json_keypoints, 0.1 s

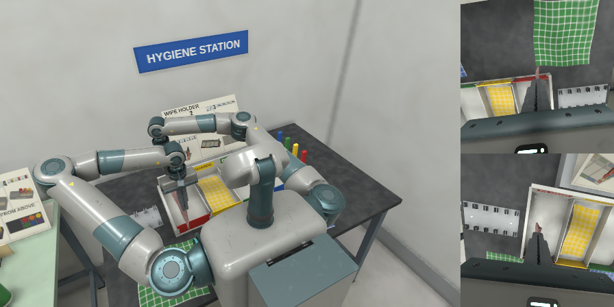R 631 126 190, 0 0 -100, 3 -100 0, 2. L 425 120 190, 0 0 -100, -3 100 0, 2. Base. Camera -312 244 982, 73 -33 -60, -44 -90 -4
{"right": {"points": [631.2, 126.1, 310.2, 630.9, 137.2, 190.2, 631.7, 115.0, 190.2]}, "left": {"points": [425.2, 120.4, 310.3, 424.8, 131.3, 190.3, 425.5, 109.0, 190.3]}, "base": [0.0, 0.0, 0.000]}

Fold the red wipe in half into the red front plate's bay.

{"right": {"points": [630.9, 125.9, 310.5, 630.7, 136.7, 190.5, 631.4, 115.3, 190.5]}, "left": {"points": [424.7, 120.1, 310.5, 424.4, 130.1, 190.5, 425.0, 110.1, 190.5]}, "base": [37.4, 29.0, -0.001]}
